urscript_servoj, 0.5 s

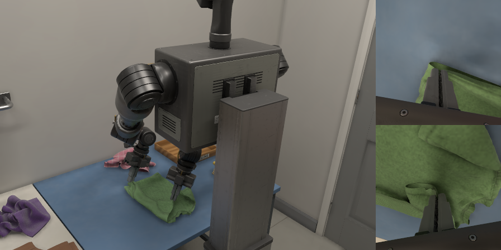R joints 49 15 -112 103 -37 -43 28, 271 -5 843, 3 34 -94, -79 -57 -24, 2. L joints 43 -11 -48 31 -63 -82 -73, 492 78 841, -3 41 -91, 7 -91 -41, 2. Torso joints 945. Base. Camera -767 727 1755, 72 -55 -41, -59 -81 4
servoj([0.8486, 0.2635, -1.9575, 1.7938, -0.6488, -0.7448, 0.4848]) # right
rq_move(250) # right
servoj([0.7471, -0.1906, -0.8423, 0.5363, -1.1053, -1.4241, -1.2796]) # left
rq_move(249) # left
set_torso([0.945])
set_base([0.000, 0.000, 0.0000])

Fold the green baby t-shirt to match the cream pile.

servoj([0.8360, 0.2769, -1.9712, 1.7709, -0.6066, -0.7318, 0.4401]) # right
rq_move(222) # right
servoj([0.7024, -0.1854, -0.8251, 0.5791, -0.9593, -1.4592, -1.4095]) # left
rq_move(222) # left
